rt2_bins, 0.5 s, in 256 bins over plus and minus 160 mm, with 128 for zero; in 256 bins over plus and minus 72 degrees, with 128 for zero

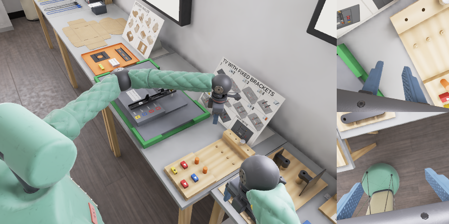R 519 -295 289, 0 0 -100, 0 -100 0, 110. L 824 152 133, 0 0 -100, -67 -75 0, 34. Camera 161 -462 1019, 39 61 -69, 84 -54 0

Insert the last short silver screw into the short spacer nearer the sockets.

0 128 128 128 128 128 128 0 162 41 125 128 128 157 176
